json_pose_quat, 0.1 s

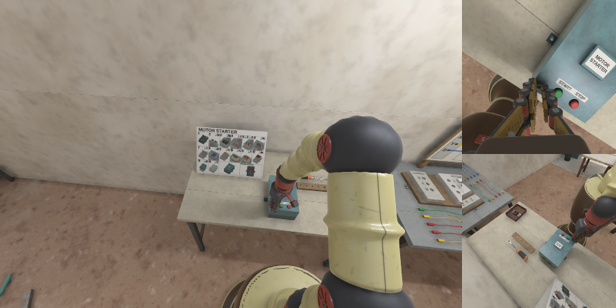R 452 -59 122, 0 0 -100, 47 -88 0, 8. Base. Camera 55 186 972, 66 -4 -75, -6 -100 0
{"arm": {"position": [0.452, -0.059, 0.122], "rotation": [0.001, 0.971, 0.241, -0.002], "gripper": 0.008}, "base": [0.000, 0.000, 0.000]}

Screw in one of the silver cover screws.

{"arm": {"position": [0.451, -0.055, 0.121], "rotation": [0.000, 0.999, -0.036, -0.003], "gripper": 0.001}}
